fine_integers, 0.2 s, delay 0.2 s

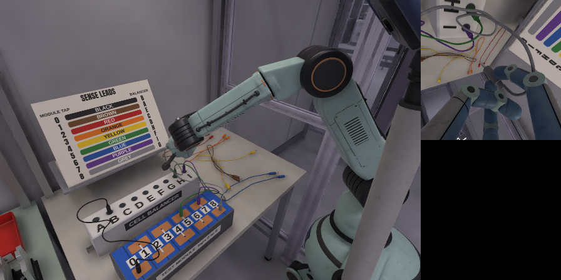R 517 267 259, 63 -36 -69, 72 -6 69, 21, tips 0 29 102, 12 6 145, -11 6 145. Base. Camera -48 664 742, 60 -59 -54, -68 -73 3
51721,26749,25920,18365,14812,3652,2098,0,2884,10216,1242,594,14534,-1124,625,14494,0,0,0

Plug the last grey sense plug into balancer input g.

54891,32100,17325,21827,11243,4573,540,0,2874,10225,309,543,14156,-155,509,14070,-3,0,0
